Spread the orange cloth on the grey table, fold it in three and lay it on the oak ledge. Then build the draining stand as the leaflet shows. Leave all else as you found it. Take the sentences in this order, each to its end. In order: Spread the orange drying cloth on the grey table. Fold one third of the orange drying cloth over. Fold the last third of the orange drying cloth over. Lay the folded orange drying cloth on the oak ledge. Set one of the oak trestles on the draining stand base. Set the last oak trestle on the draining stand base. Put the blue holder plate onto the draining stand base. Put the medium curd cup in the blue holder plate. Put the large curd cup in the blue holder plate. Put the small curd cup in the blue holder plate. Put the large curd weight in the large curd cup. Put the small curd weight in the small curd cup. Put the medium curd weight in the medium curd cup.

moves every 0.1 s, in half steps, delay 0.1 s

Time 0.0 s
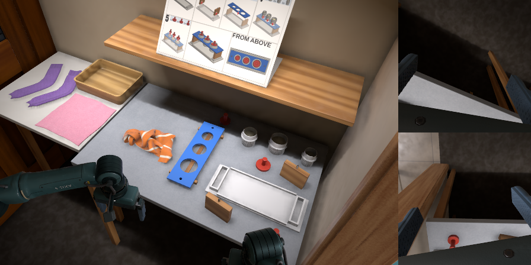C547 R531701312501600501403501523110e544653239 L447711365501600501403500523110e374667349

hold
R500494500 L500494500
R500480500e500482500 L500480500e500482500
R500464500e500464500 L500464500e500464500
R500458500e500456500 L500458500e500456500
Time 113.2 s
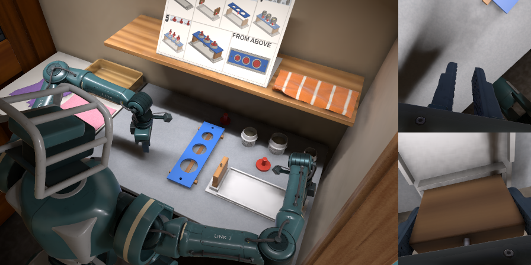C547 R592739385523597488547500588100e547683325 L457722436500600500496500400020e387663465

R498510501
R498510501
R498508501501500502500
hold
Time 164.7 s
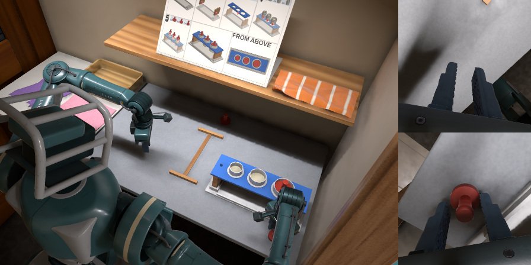C547 R567746364500600500462500593034e535695297 L457722436500600500496500400020e387663465

hold
hold
hold
hold
R495478507
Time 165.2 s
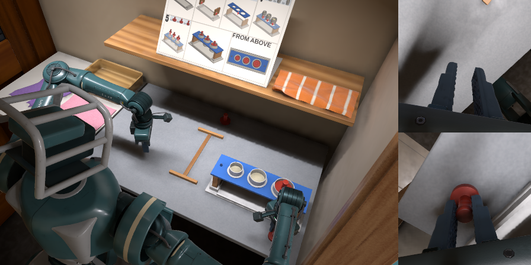C547 R567746364500600500462500593019e535695297 L457722436500600500496500400020e387663465

R486456517
R472436533
R459428547
R454424554
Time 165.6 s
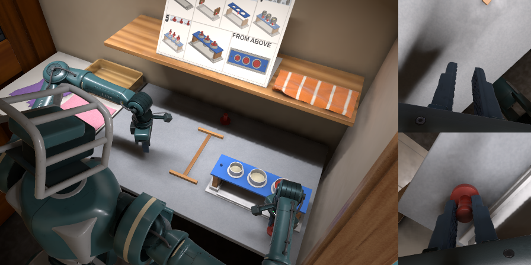C547 R563737368500600500462500593019e538693301 L457722436500600500496500400020e387663465

R454424554
R453426557
R453428560
R455434565e522460561
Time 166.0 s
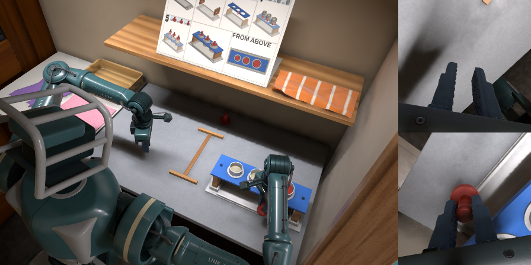C547 R553722380500600500462500593019e543688311 L457722436500600500496500400020e387663465

R456442569e520452567
R457454580
R458472586
R459488593501500502500
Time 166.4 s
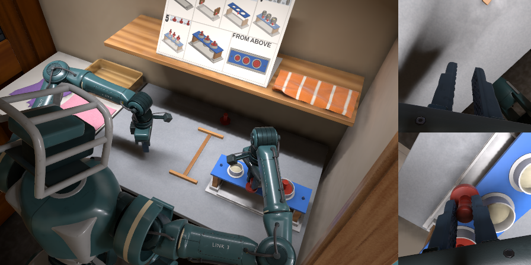C547 R544711395500600499462500593019e547678327 L457722436500600500496500400020e387663465

R462498589
R470506571
R479508550
R491506525
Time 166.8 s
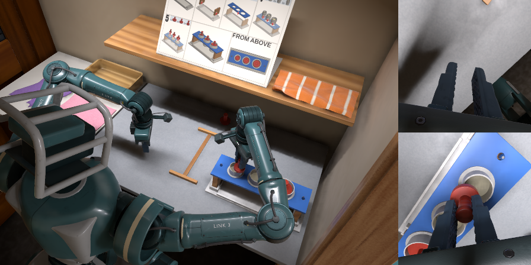C547 R537710412499600499462500593019e547674341 L457722436500600500496500400020e387663465

R498502508
hold
hold
R501502497
R501506497
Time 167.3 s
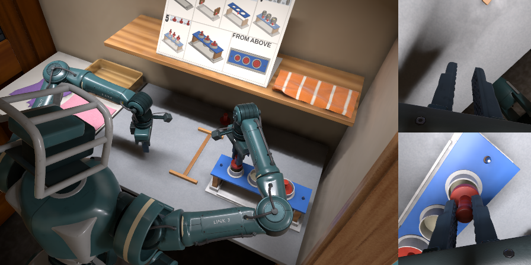C547 R537711414499600500462500593019e547674342 L457722436500600500496500400020e387663465

R501508497
R499510498
R499510498
R500510500
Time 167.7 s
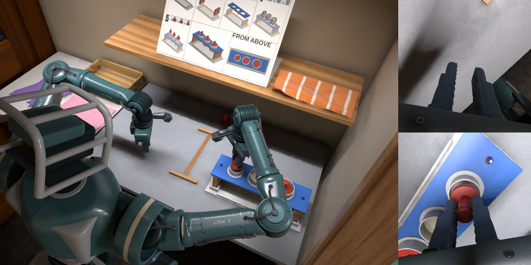C547 R537713413499600500462500593019e547674341 L457722436500600500496500400020e387663465

R500510500
R500510500
R500510500
R500510500
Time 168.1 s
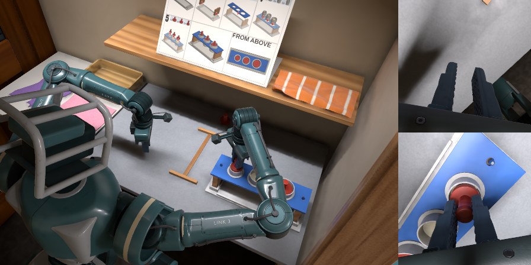C547 R537715413499600500462500593019e547675341 L457722436500600500496500400020e387663465

R499510498
R499510498
R500510500
R500510500
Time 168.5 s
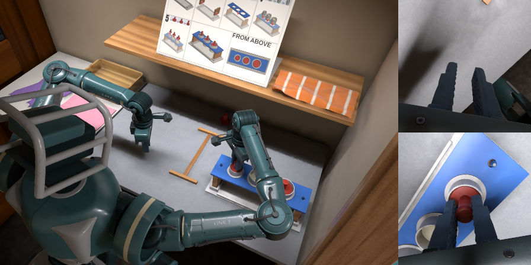C547 R537718413499600500462500593019e548676341 L457722436500600500496500400020e387663465

R500508500
hold
hold
R500500500500500500500
hold
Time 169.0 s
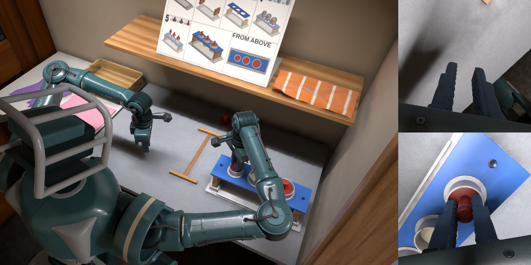C547 R537719413500600500462500593019e548676341 L457722436500600500496500400020e387663465

hold
hold
R500500500500500500513
hold
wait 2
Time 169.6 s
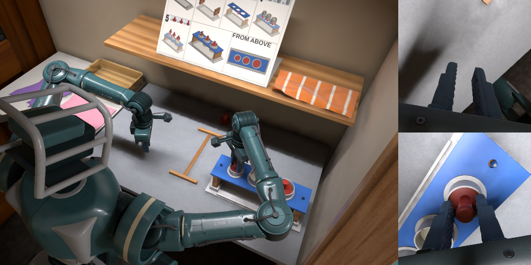C547 R537719413500600500462500593032e548676341 L457722436500600500496500400020e387663465

hold
hold
R500476500499500503500
R498452505500500500507
R492440536504494495500
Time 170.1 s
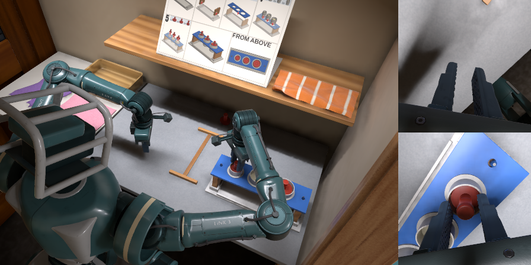C547 R537714413499600500462500593032e547675342 L457722436500600500496500400020e387663465

R488450570510486490508
R488484593515480485500
R491522598516478483500
R495552596516478483500e490502558
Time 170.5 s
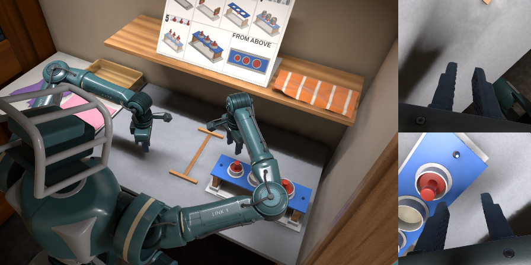C547 R535710430508599509451496587040e545671354 L457722436500600500496500400020e387663465

R497564595516478483506
R497566592518478483500
R497568592518478483500
R498564594518478483500
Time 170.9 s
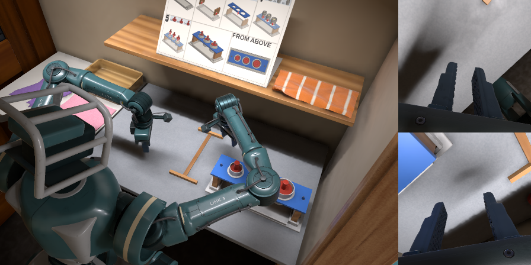C547 R534722450517596522438494578046e543675366 L457722436500600500496500400020e387663465

R500558598517478482500
R503546603517478482500e476518561
R506536608518478483500e471516561
R508522612520476482500e466516564
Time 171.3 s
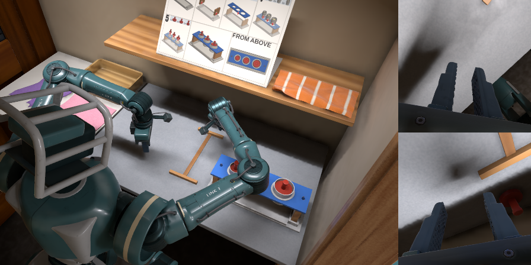C547 R535732471525590536426494567046e538679379 L457721436500600500496500400020e387663465

R511516612519476481500
R513506613519476481500
R511504610517478482500
R511502592515482485500
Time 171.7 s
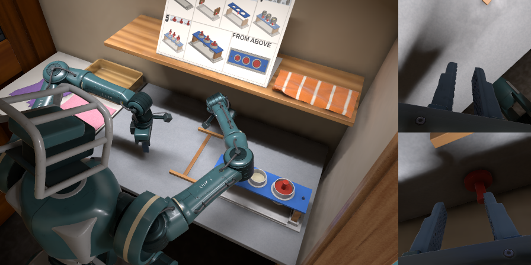C547 R537734494529581550415497553046e529684392 L457722436500600500496500400020e387663465

R506502567512486489500
R506502536508492493500
R503502514
hold
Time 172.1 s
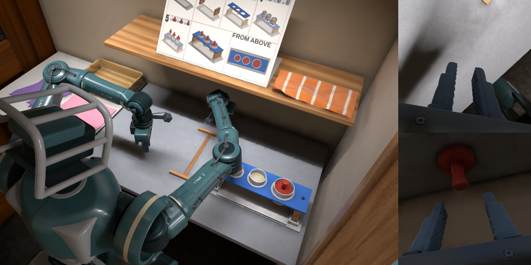C547 R538734503529577557412499547046e524687398 L457722436500600500496500400020e387663465

hold
R503520501
R504540503
R501550502e497518504
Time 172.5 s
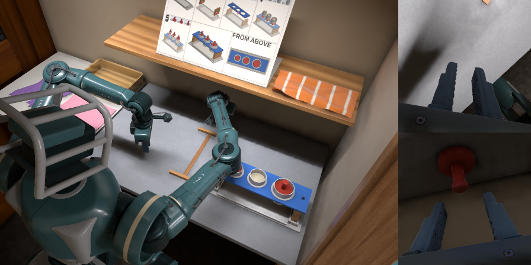C547 R538738504529577557412499547046e524689398 L457722436500600500496500400020e387663465

R500542500
R500524500
R500512500499498498500
hold
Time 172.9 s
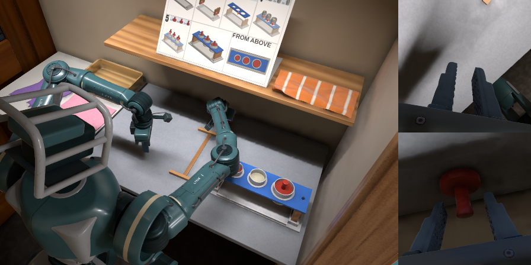C547 R539744504529577557412500547046e523691399 L457722436500600500496500400020e387663465

R499500498500500500460
R500500500500500500460
R500498500500500500460
hold
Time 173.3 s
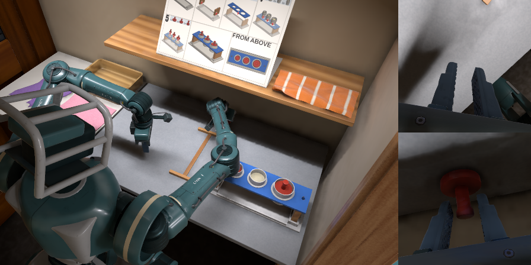C547 R539744504530577557411500546022e523691399 L457722436500600500496500400020e387663465

hold
hold
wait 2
R503480485
R508462464
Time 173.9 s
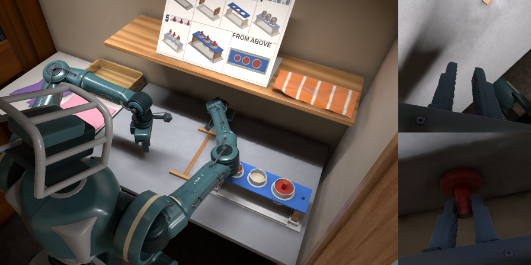C547 R538744503529577557411500546019e524690398 L457722436500600500496500400020e387663465

R514450433
R517450409e567460414
R519452397e565458401
R520452394
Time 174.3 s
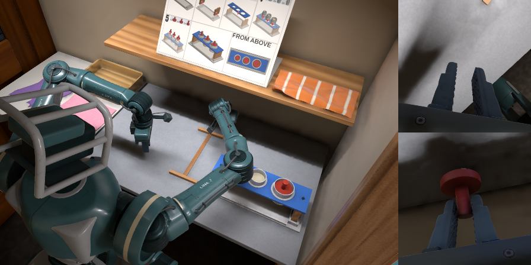C547 R541734489530577557411500546019e537683381 L457722436500600500496500400020e387663465

R519452397
R519452397
R519452397
R519452397
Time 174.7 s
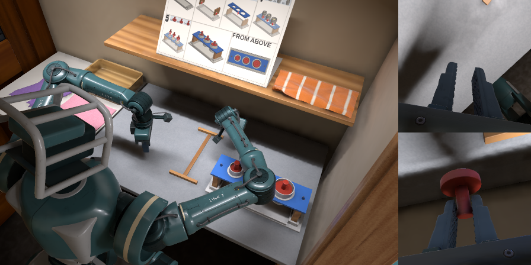C547 R545725467529577557411500546019e546679360 L457722436500600500496500400020e387663465

R519452397
R519452397e509492395
R521454396
R523460395
